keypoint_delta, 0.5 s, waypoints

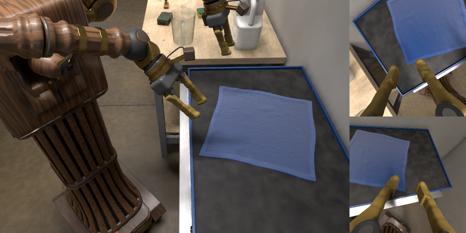R 39 465 460, 67 70 -26, -38 1 -93, 38. L 152 460 718, 34 93 -12, -36 1 -93, 36. Camera 1613, -2 74 68, 100 3 0

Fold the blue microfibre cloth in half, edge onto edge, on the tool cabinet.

R516511502514484498522482504 L496511499514495498508496499
